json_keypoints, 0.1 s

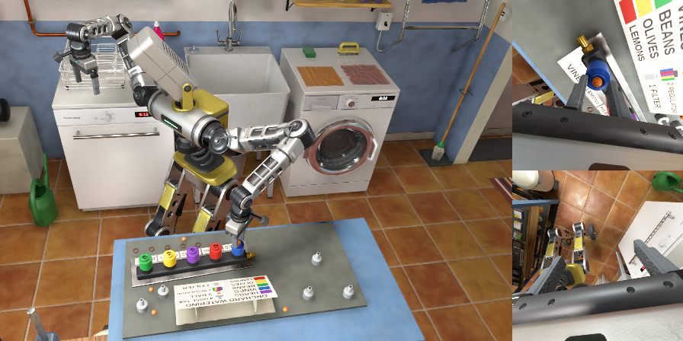R 251 -316 418, 0 0 -100, 0 -100 0, 110. L 213 458 127, 0 0 -100, 98 21 0, 32. Base. Camera 991 1098 1316, -60 -46 -65, -66 75 8
{"right": {"points": [250.8, -316.3, 537.9, 250.8, -251.3, 418.0, 250.9, -381.3, 417.9]}, "left": {"points": [212.9, 457.8, 247.3, 238.6, 463.3, 127.4, 188.0, 452.4, 127.2]}, "base": [0.0, 0.0, 0.000]}

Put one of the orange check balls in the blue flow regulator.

{"left": {"points": [212.7, 457.7, 247.6, 239.2, 463.3, 127.7, 187.1, 452.1, 127.5]}}
